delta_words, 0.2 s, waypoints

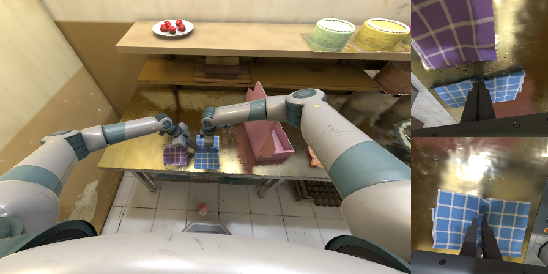R 17 737 443, -1 100 0, -4 0 -100, 10. L -49 734 445, 54 84 -2, 3 0 100, 2. Base. Head 3 54. Camera 762, 0 82 58, 100 0 0

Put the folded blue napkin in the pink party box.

R up 17 near 1 tipaway 0 close 4 L left 1 up 17 near 1 tipaway 0 close 2 B500500500
